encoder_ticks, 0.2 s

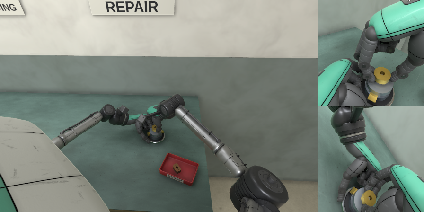R joints 68 34 -61 86 58 -62 11, 611 -91 63, 0 -1 -100, 83 56 0, 23, tips 14 26 124, 24 64 125, 7 65 125, -10 40 62, -21 40 56. L joints 69 8 -64 41 107 -49 -11, 614 -80 13, -37 -60 -71, -85 53 0, 46, tips 16 -8 125, 15 -94 126, 6 -45 63, -10 -43 56, -22 -41 51. Torso joints 241. Base. Camera 41 -168 687, 75 8 -66, 8 -100 -2
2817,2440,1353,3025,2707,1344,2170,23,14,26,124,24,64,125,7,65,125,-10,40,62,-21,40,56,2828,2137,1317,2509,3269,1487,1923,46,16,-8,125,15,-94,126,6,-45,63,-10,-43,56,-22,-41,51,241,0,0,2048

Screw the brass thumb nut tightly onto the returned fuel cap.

2790,2408,1363,3077,2491,1231,2508,8,15,34,122,23,60,124,7,59,123,-10,40,61,-21,40,54,2828,2137,1316,2509,3268,1488,1925,31,17,-33,122,16,-68,126,6,-44,64,-10,-43,56,-21,-41,51,240,0,0,2048
